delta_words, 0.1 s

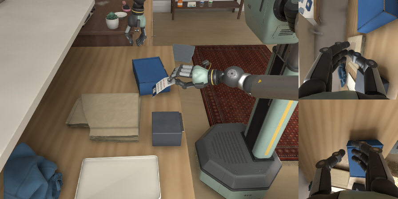R -84 558 1160, -14 99 -2, 97 14 19, 15, tips 0 -17 145, 23 16 147, 0 16 146, -23 16 147. L 93 554 806, -88 28 38, 31 95 3, 0, tips 0 8 144, 23 -5 146, 0 -7 146, -23 -11 146. Base. Camera 721, -1 64 77, 100 1 0

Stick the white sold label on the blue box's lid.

R right 0 open 1t500500500i500500500m500500500r500500500 L left 14 down 1 away 42 ccw 2t500498499i500500500m500502499r500500499 B500500500
